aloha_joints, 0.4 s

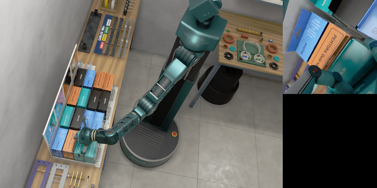R joints 19 40 58 -64 -61 -111, 613 -344 170, 14 -51 -85, -23 82 -53, 106, tips 0 27 99, 68 40 152, -68 39 153. Torso joints 796. Base. Camera 1040 0 1594, -52 -9 -85, -41 90 15
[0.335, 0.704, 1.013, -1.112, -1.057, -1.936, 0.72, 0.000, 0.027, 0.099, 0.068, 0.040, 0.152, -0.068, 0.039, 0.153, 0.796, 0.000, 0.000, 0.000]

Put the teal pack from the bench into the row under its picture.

[0.335, 0.701, 1.011, -1.113, -1.055, -1.932, 0.62, 0.000, 0.026, 0.100, 0.066, 0.038, 0.152, -0.065, 0.038, 0.153, 0.796, 0.000, 0.000, 0.000]
